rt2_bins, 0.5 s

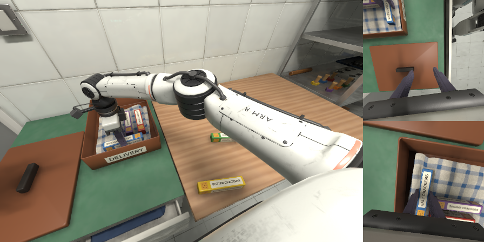R 566 38 37, 0 -1 -100, 100 -6 0, 31. L 440 338 182, 0 0 -100, -100 0 0, 66. Base. Head -25 44. Camera 144 -35 497, 65 -30 -69, -42 -91 0

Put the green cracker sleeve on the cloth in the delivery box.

0 128 128 126 128 128 128 164 128 128 128 128 128 128 124 128 128 128 128 128
